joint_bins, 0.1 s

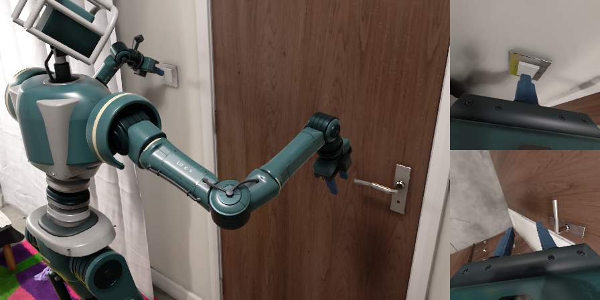R joints 1 70 21 90 -109 85 -96, 442 -580 1075, 44 -2 -90, 90 0 44, 45. L joints 48 37 -20 116 -152 92 32, 576 272 1213, 85 4 -53, 4 -100 0, 0. Torso joints 485. Camera -547 -1076 1666, 67 61 -41, 66 -75 -3

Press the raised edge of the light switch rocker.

128 128 128 128 128 128 128 105 129 127 127 126 128 127 128 2 128
